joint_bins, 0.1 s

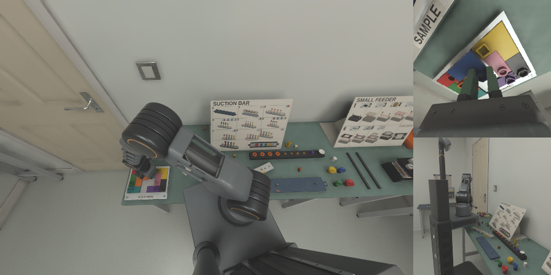R joints -52 47 106 -1 28 98, 333 344 53, 0 -1 -100, -72 -70 1, 20. Torso joints 571. Base. Camera 7 146 785, 52 -16 -84, -30 -95 0

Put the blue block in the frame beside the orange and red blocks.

128 128 128 128 128 128 0 128 128 128 128
